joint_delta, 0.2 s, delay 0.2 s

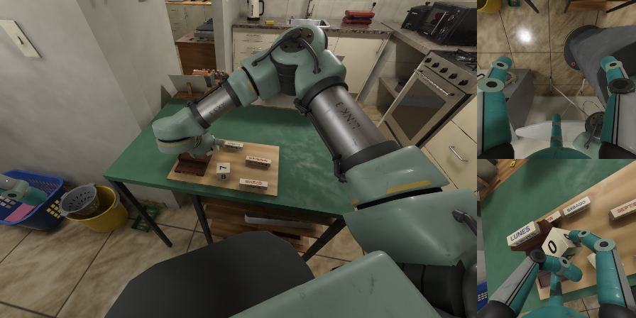R joints 107 9 -117 106 -151 108 65, 571 -78 121, 61 -35 -71, -78 -13 -61, 47, tips 0 28 102, 28 15 148, -30 15 148. L joints -11 132 47 125 -73 106 -68, 288 254 342, 0 0 -100, 0 -100 0, 142, tips 0 82 147, 71 -41 147, -71 -41 147. Torso joints 343. Base. Head -19 47. Camera 101 -25 528, 64 -23 -73, -33 -94 0

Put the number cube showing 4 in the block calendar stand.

R514454497499490493820485t500501500i495499498m506499499 L499500500500500499501500 B500500500 E500500
